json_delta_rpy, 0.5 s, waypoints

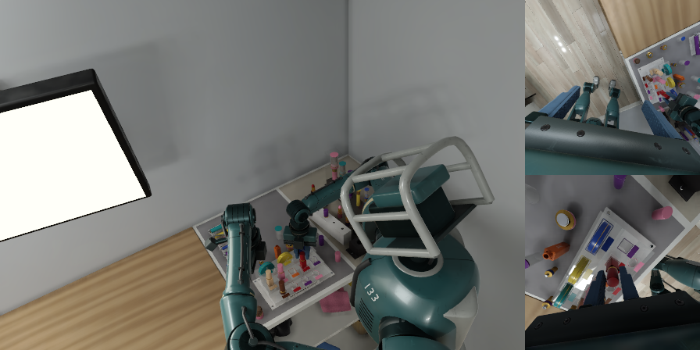R 340 -352 97, 0 3 -100, -100 5 0, 25. L 415 -38 385, 0 0 -100, 0 -100 0, 110. Base. Camera 156 614 1253, 22 -75 -62, -98 -18 -13

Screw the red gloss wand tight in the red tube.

{"right": {"position": {"x": 0.1, "y": -0.4, "z": 0.2}, "rotation": {"roll": -0.6, "pitch": -0.6, "yaw": 67.3}}, "left": {"position": {"x": -0.1, "y": 0.0, "z": 0.0}}}
